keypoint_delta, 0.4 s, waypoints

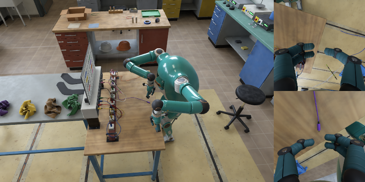R 113 1199 1142, 0 100 -1, 50 1 86, 24, tips 0 -21 130, 12 20 130, -12 20 130. L 118 1032 683, 0 100 0, 28 0 -96, 23, tips 0 21 129, 12 -20 130, -12 -20 130. Base. Camera 1300, -1 70 71, 100 1 0

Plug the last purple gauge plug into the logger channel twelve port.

R500499501497501496502501504t500499499i500500500m500500500 L500500501501500495499500504t500500500i500499500m500500500 B500504520
